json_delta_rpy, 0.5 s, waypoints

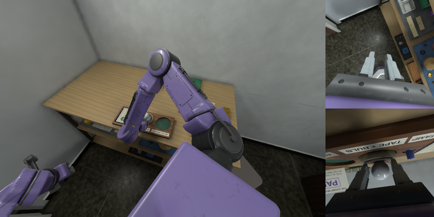R 449 -312 51, 33 -76 -56, 92 40 0, 56. L 484 119 91, 40 -9 -91, -23 -97 0, 28. Base. Head -51 50. Camera 99 -59 652, 40 -49 -77, -78 -63 0

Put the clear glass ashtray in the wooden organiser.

{"right": {"position": {"x": -5.8, "y": 10.9, "z": 44.6}, "rotation": {"roll": 0.8, "pitch": 0.7, "yaw": -1.6}}, "left": {"position": {"x": -0.1, "y": 0.0, "z": 0.3}}}
